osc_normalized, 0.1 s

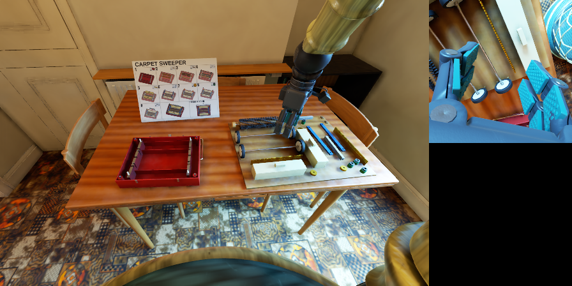R 572 -329 980, 0 0 -100, -72 70 0, 67. Base. Head -8 44. Camera 131 -13 1371, 71 -11 -70, -15 -99 0

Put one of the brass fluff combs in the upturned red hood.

[-0.001, -0.008, -0.057, 0.000, 0.000, 0.112, -0.09, 0.000, 0.000, 0.000, 0.000, 0.000]
